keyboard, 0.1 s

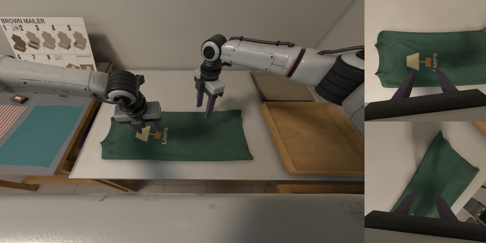R 94 462 374, 0 100 -9, 42 -8 -90, 62. L -132 462 272, 0 99 17, 100 -2 9, 65. Base. Head 0 56. Camera 1358, 0 83 56, 100 0 0

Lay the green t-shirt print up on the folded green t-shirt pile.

R> a6 f2 q4 L> d6 f2 s2
